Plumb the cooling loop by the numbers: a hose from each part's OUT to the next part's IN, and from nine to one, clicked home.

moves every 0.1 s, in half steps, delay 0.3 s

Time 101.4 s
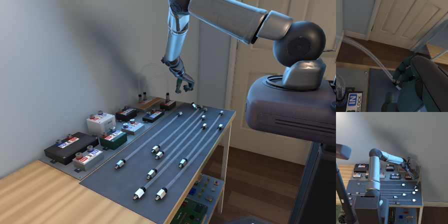C524 R521592516490599507581504559016t517525607i517569608m506543574r490540566l478539559e516483426

R561508486462488480500
R544508489472492485500
R524504494
R507500496
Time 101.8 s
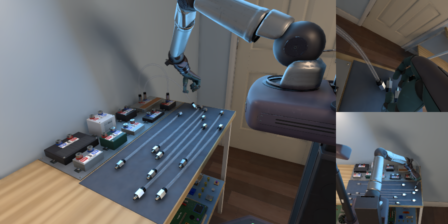C524 R531591513503599484577509563016t517525607i517569608m506543574r490540566l478539559e522481434

hold
hold
hold
hold
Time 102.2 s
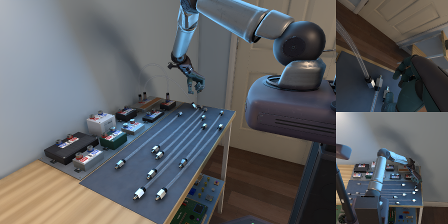C524 R537592511510595472575511565016t517525607i517569608m506543574r490540566l478539559e524483438

hold
hold
R500498497
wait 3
R501514501506508489500
R501530504513516479500
R498542504518522469500
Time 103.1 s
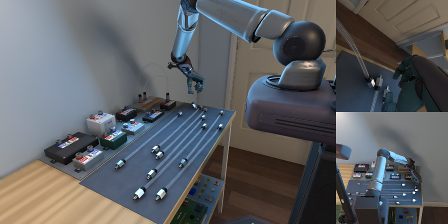C524 R537592511510595472575511565016t517525607i517569608m506543574r490540566l478539559e524483438

R499540501518524467500
R501540501518526467500
R500540500517524468500
R500548500515520472500
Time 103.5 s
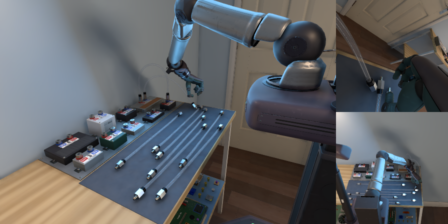C524 R537597512519596477581498558016t517525607i517569608m506543574r490540566l478539559e520491437

R500554500512516481500
R500554500507510488500
R501546501
R503530500
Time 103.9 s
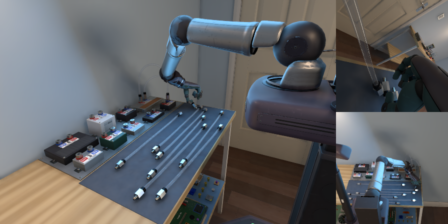C524 R537605513534593483586477545016t517525607i517569608m506543574r490540566l478539559e515508437

hold
hold
hold
hold
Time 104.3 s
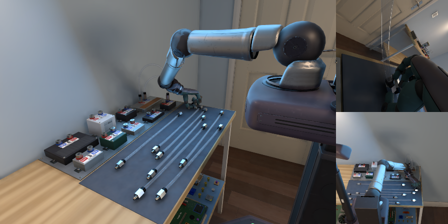C524 R537612513537592484587473542016t517525607i517569608m506543574r490540566l478539559e516519438

R499500499t500504500i500495500
R499502499
Ri500495500
R501502499t500502500i501495500
Rt500502500i500495500
